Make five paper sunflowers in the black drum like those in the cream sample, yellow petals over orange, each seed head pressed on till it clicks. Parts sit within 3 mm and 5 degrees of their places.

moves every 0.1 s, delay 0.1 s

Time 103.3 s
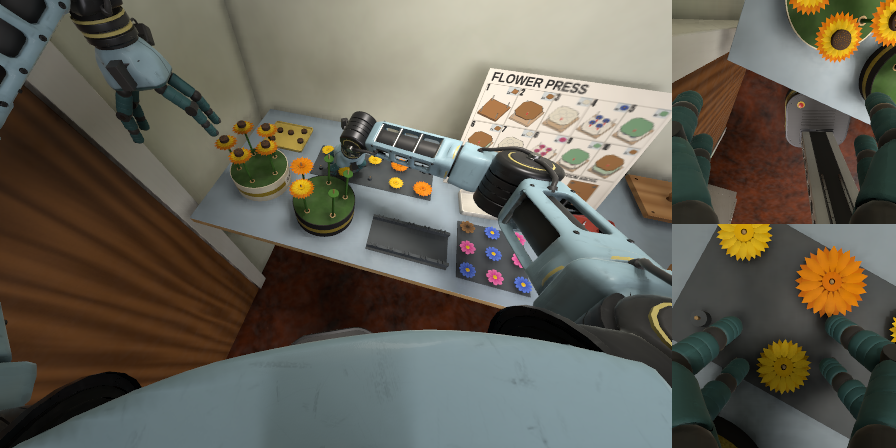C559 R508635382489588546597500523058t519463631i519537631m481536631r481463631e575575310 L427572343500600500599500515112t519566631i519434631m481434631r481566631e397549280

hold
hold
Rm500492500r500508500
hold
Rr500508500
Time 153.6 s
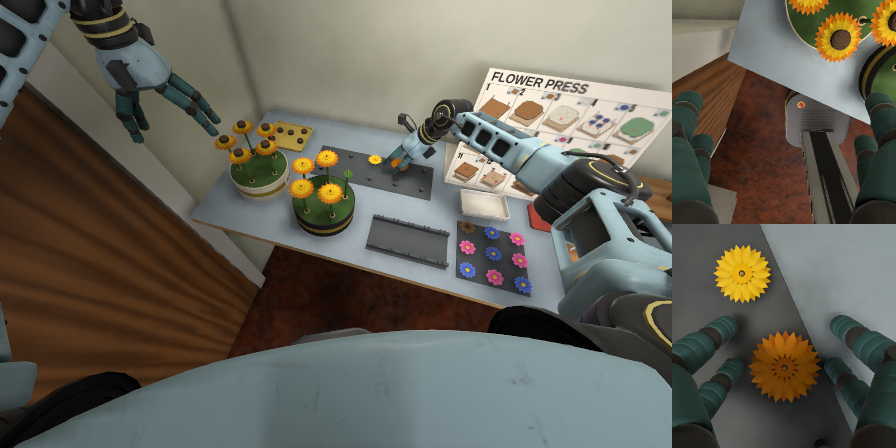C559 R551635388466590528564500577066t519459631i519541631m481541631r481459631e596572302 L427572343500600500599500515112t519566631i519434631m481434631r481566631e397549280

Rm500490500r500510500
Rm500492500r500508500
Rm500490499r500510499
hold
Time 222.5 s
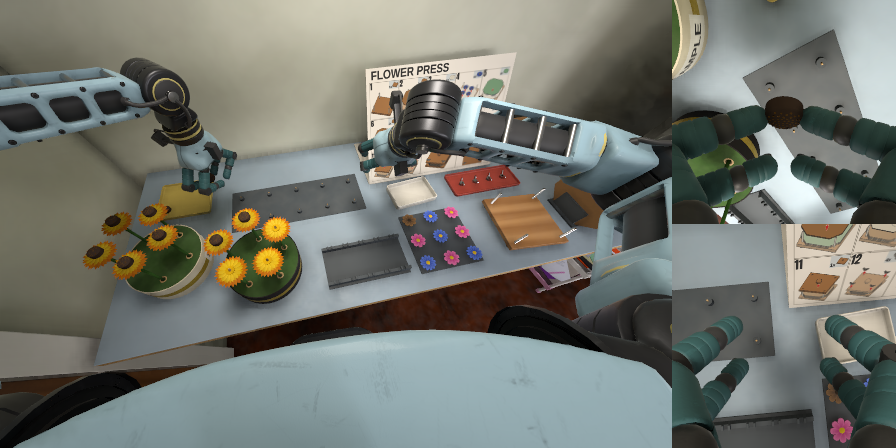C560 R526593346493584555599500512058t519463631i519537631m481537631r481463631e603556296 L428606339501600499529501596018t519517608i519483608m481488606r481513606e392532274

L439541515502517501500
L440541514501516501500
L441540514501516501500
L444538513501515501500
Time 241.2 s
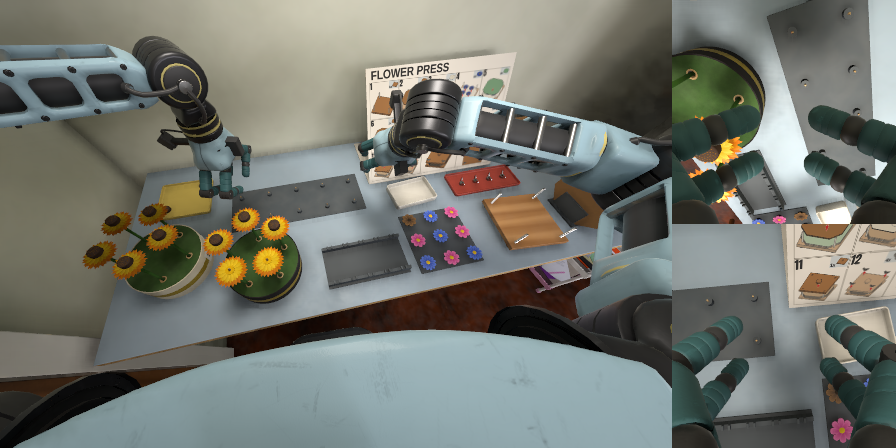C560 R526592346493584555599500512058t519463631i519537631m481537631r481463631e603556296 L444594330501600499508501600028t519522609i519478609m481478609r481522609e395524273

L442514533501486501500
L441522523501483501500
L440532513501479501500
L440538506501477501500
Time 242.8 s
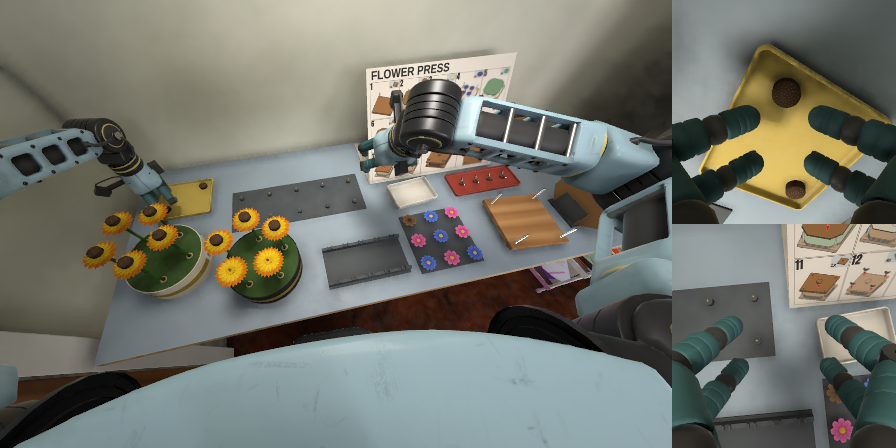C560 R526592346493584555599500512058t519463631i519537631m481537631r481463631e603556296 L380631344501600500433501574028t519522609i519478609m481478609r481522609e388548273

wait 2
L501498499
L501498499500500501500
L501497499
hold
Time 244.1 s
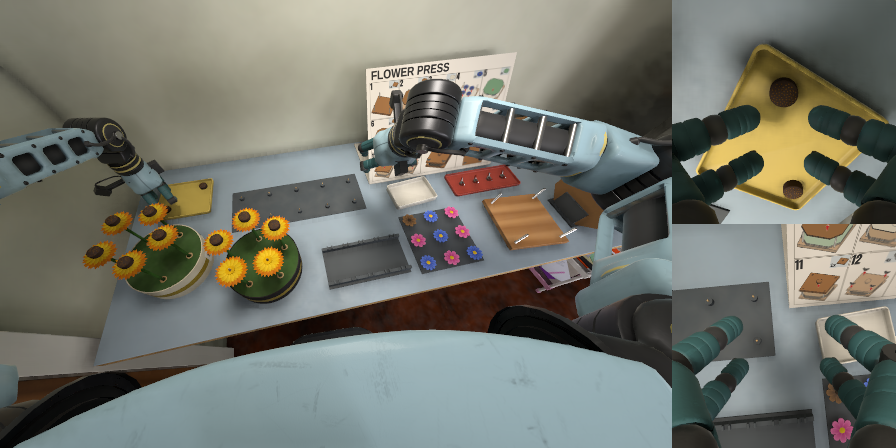C560 R526592346493584555599500512058t519463631i519537631m481537631r481463631e603556296 L380630345500600500433500574028t519522609i519478609m481478609r481522609e388548273

hold
hold
L500503499
L500508499
L500513499
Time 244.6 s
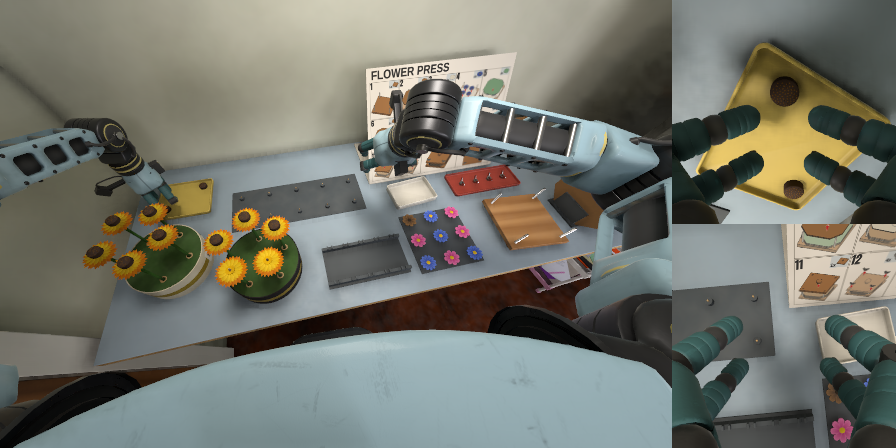C560 R526592346493584555599500512058t519463631i519537631m481537631r481463631e603556296 L380631345500600500433500574028t519522609i519478609m481478609r481522609e388548273

L501515499
L501516498
L501514499
L501513499
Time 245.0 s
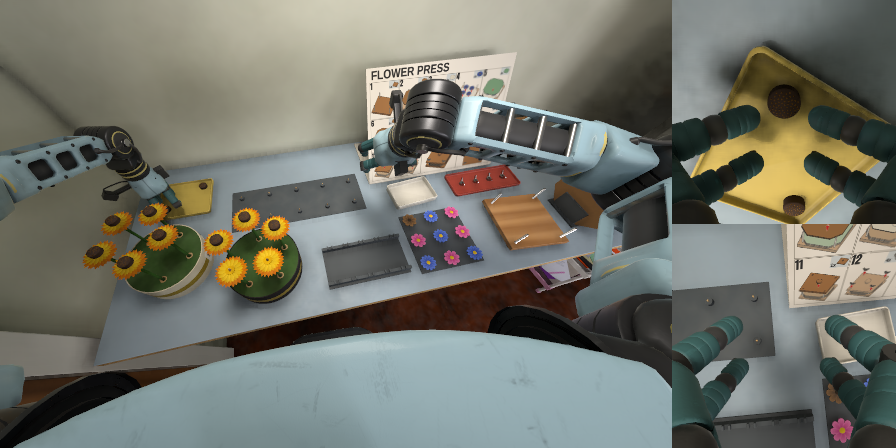C560 R526592346493584555599500512058t519463631i519537631m481537631r481463631e603556296 L380636345500600500433500574028t519522609i519478609m481478609r481522609e389550274

L501510499
hold
hold
hold
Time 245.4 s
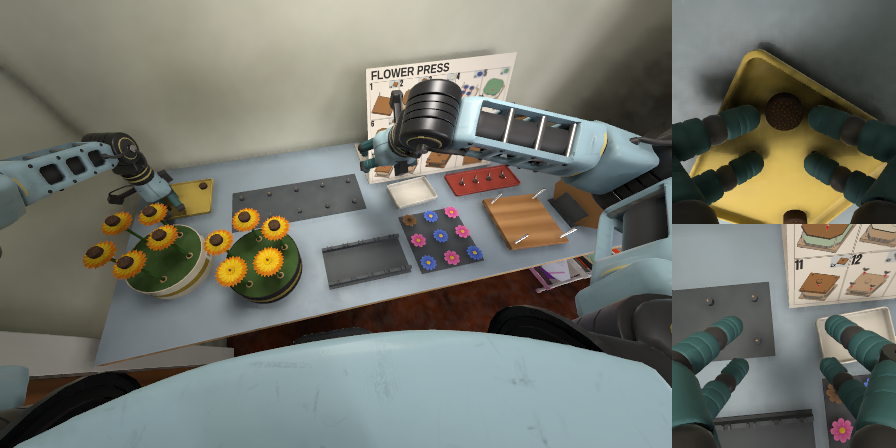C560 R526592346493584555599500512058t519463631i519537631m481537631r481463631e603556296 L380639345500600500433500574028t519522609i519478609m481478609r481522609e390552275

L500502499t500495500i500505500m500505500r500495500
L500504499
L501504498t500495500
Lt500500501i500501500m500500501r500500501
Lt500499499i500502499m500501499r500499499
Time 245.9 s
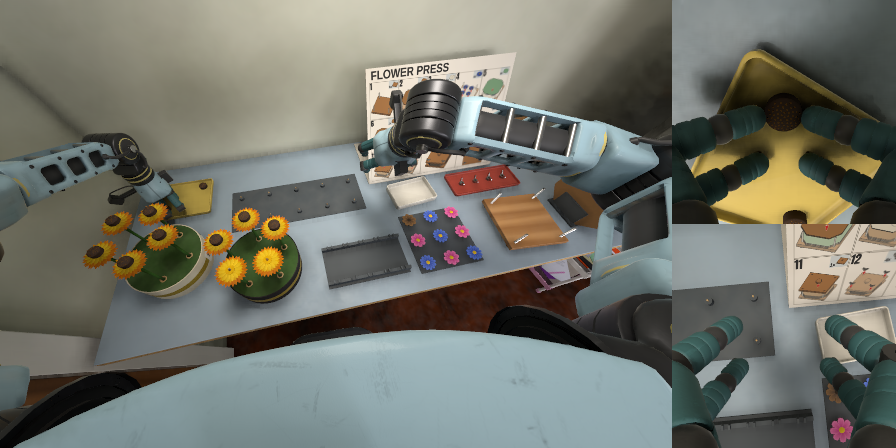C560 R526592346493583555599500512058t519463631i519537631m481537631r481463631e603556296 L380639345500600500433500574020t519518609i519482609m481482608r481518608e390553276

Lt500498499i500504498m500503498r500497498
Lt500497498i500505497r500496497
Lt500497499i500505498m500504498r500496498
hold
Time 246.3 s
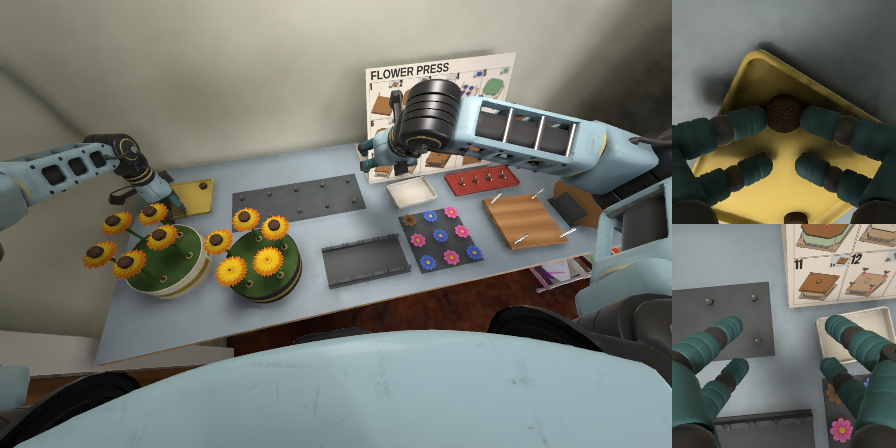C560 R526592347493584555599500512058t519463631i519537631m481537631r481463631e603556296 L380640345499600500433500574018t519517607i519483607m481485607r481514606e390553276

hold
L500499499
L500495499
L502486498
L506476498501499500500
L516465496501497500500t500496498i500505498m500501500r500499500
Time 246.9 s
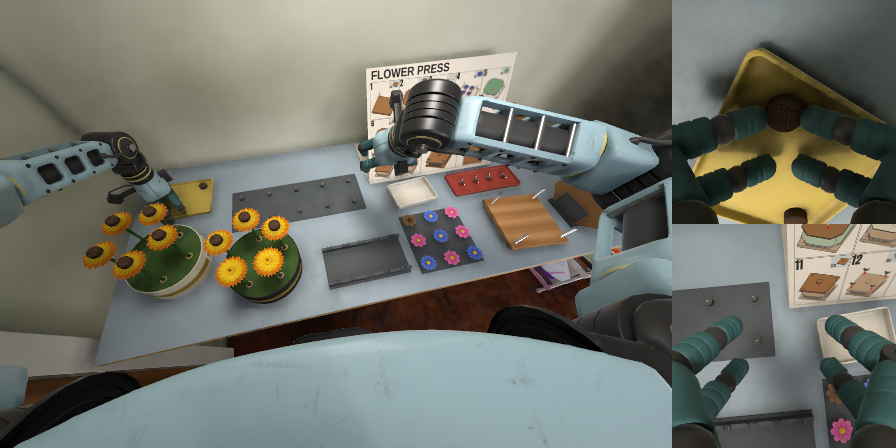C560 R526592346493584554599500512058t519463631i519537631m481537631r481463631e603556296 L380637345500600500433500574018t519517608i519483608m481487606r481513606e390552275

L527457494500495500500e490480487
L537450492500493499500
L543446491500492499500
L547444491500491499500
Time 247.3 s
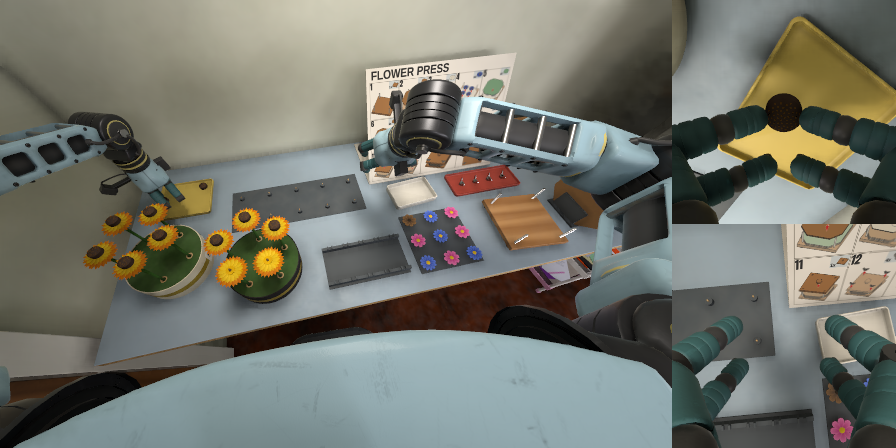C560 R526593346493584555599500512058t519463631i519537631m481537631r481463631e603556296 L389624343500600501429499570018t519517608i519483609m481488606r481512606e386545271

L549444490499490499500
L550444490499490500500
L550444489499490500500
L549444489499491500500
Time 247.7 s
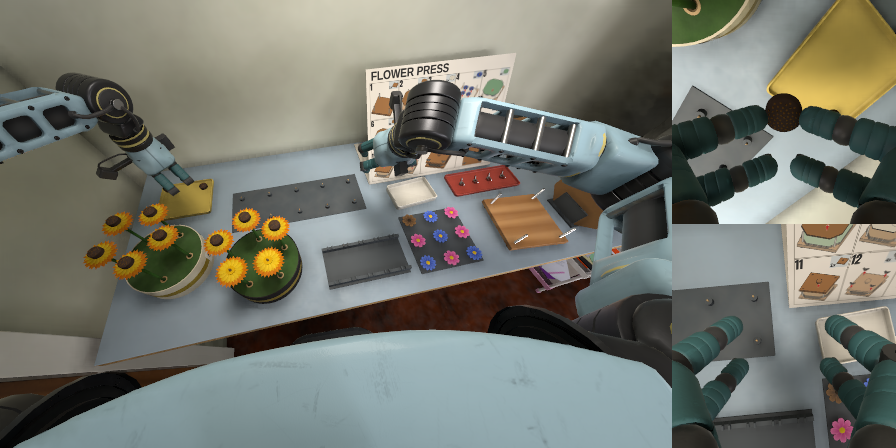C560 R526593346493584555599500512058t519463631i519537631m481537631r481463631e603556296 L404607341500600501422499562018t519516608i519483609m481488606r481512606e385538267

L549446487499491499500
L548456481499491499500
L548468472499492499500e504482496
L547484460499492499500e499486490
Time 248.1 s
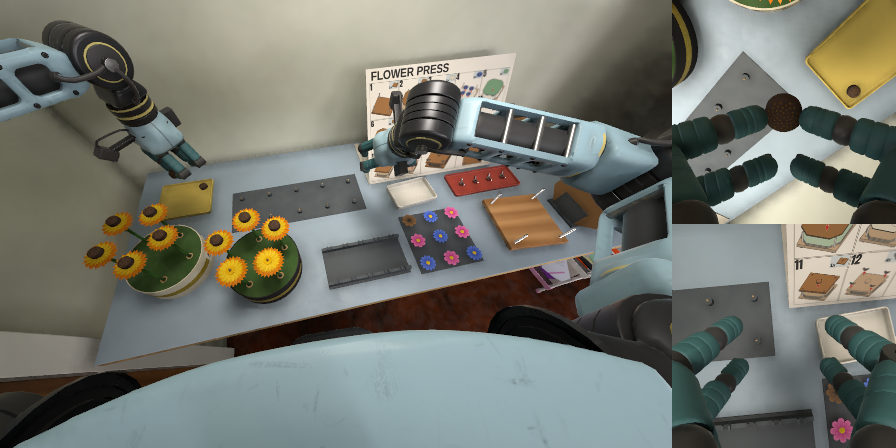C560 R526593346493584555599500512058t519463631i519537631m481537631r481463631e603556296 L419591336500600501416499554017t519516608i519483609m481488606r481512606e386531266

L546497450499493499500
L545506444499493499500
L545510441499494499500
L545511440499494499500
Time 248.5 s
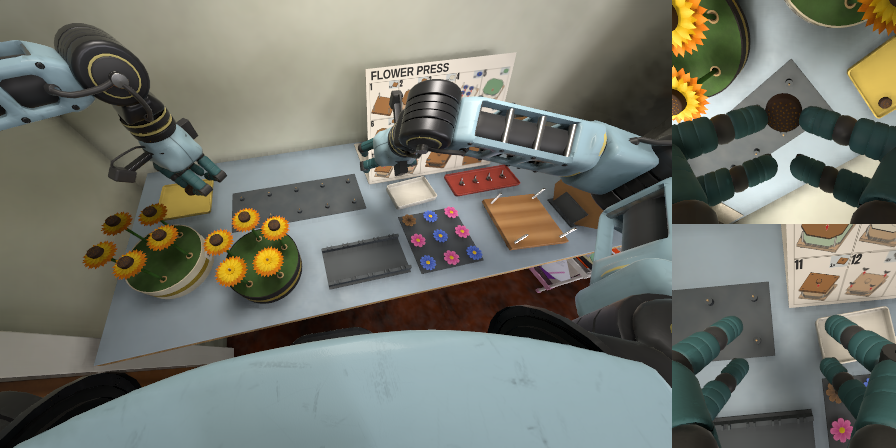C560 R526593346493584555599500512058t519463631i519537631m481537631r481463631e603556296 L433590321500600502412499547018t519516608i519483609m481488606r481512606e385527262

L545512440499494499500
L544512441498494499500e504493502
L542511444498494499500e508490506
L534509454498495499500t500497499i500506497
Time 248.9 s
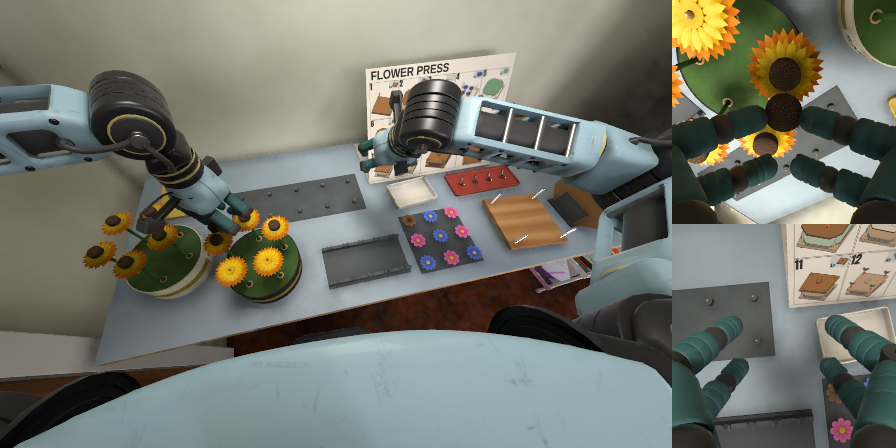C560 R526593347493584555599500512058t519463631i519537631m481537631r481463631e603556296 L448593303500600502409499541017t519516608i519483609m481488606r481512606e384526261

L525506466
L514504479499498499500
hold
hold
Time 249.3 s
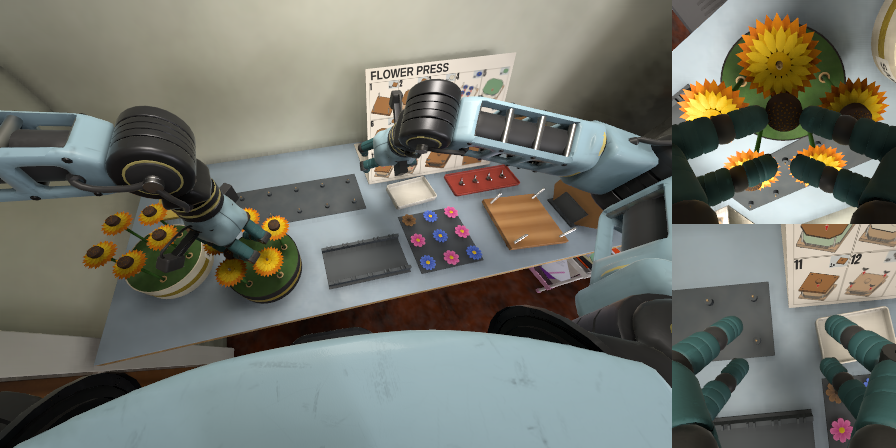C560 R526593347493584555599500512058t519463631i519537631m481537631r481463631e603556296 L455595293500600501408500538017t519517609i519483609m481488606r481512606e387523263

hold
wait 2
L499500495
L497500491499500500500
L496500487
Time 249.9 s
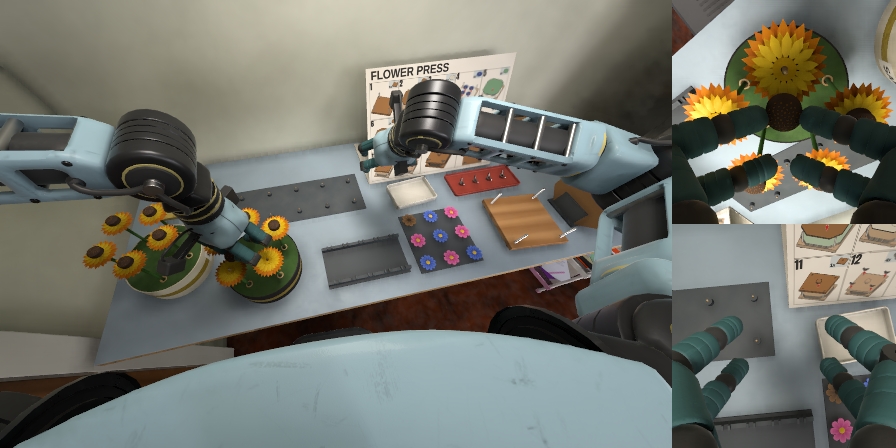C560 R526593347493584555599500512058t519463631i519537631m481537631r481463631e603556296 L455596292501600501407500538017t519517609i519483609m481488606r481512606e387523263

L495501486
L496501489
L497502492
L499504495
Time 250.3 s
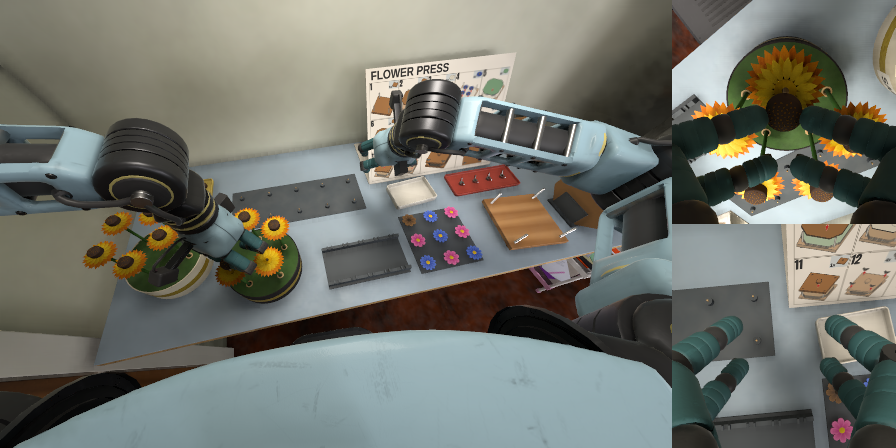C560 R526593347493584555599500512058t519463631i519537631m481537631r481463631e603556296 L454596289501600500407501538017t519517609i519483609m481488606r481512606e385524260

L499505497
L500507498
L500507499
L501507499
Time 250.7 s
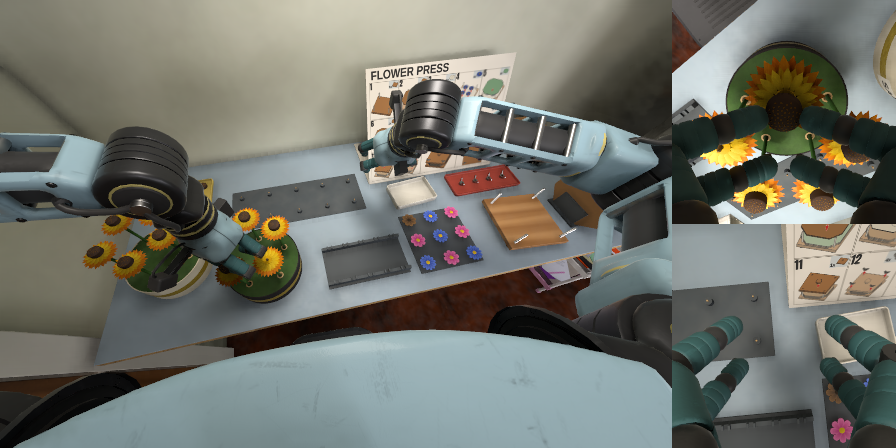C560 R526593347493584555599500512058t519463631i519537631m481537631r481463631e603556296 L454597288500600500407501538017t519517609i519483609m481488606r481512606e384525260

L501505500
hold
L501501500
hold
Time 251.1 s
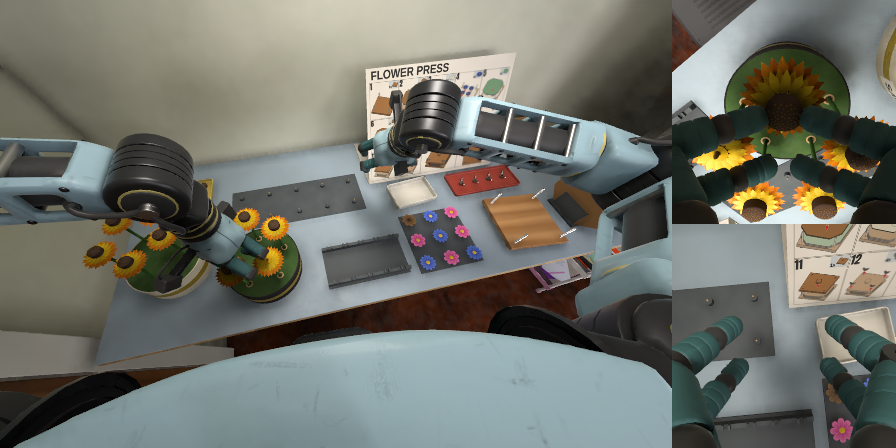C560 R526593347493584555599500512058t519463631i519537631m481537631r481463631e603556296 L454599288500600499407501538017t519517609i519483608m481488606r481512606e385525261

L501499499
hold
L500499499
hold
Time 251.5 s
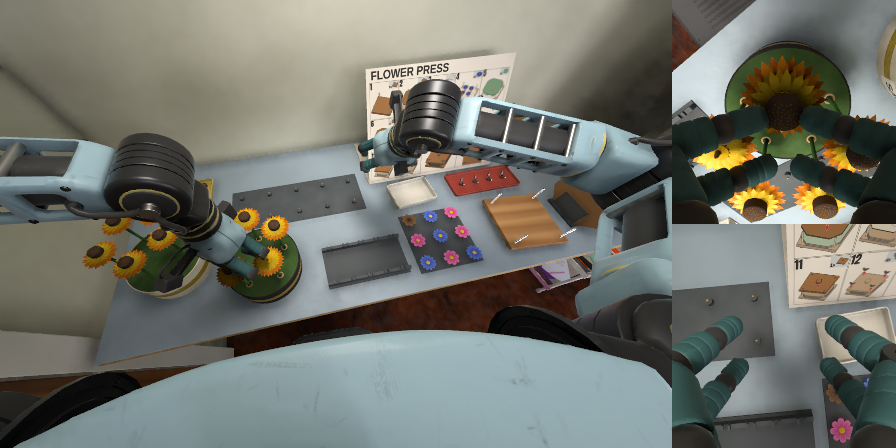C560 R526593347493584555599500512058t519463631i519537631m481537631r481463631e603556296 L454599288500600499407501538017t519517609i519483608m481488606r481512606e385525261

hold
hold
hold
L500500499
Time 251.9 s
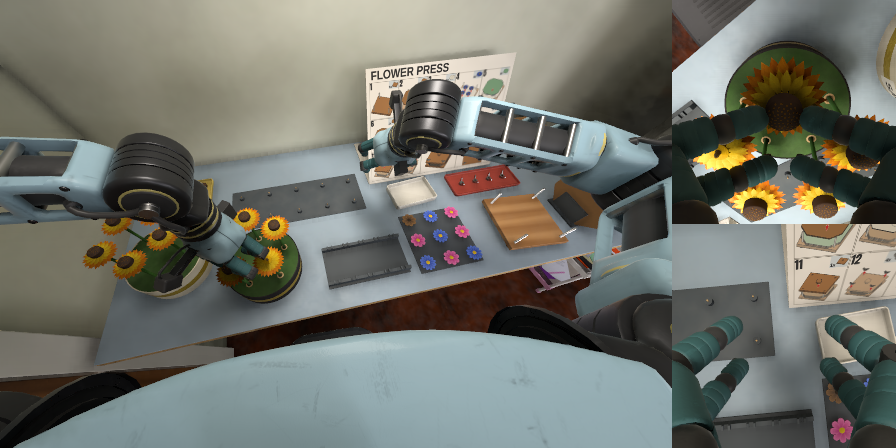C560 R526593347493584555599500512058t519463631i519537631m481537631r481463631e603556296 L454599288500600500407501538017t519517609i519483608m481488606r481512606e385525261

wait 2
Lt500498499i500503499
Lt500500501i500500501
Lt500502500i500498500m500498500r500502500
Lt500503500i500497500m500497500r500503500
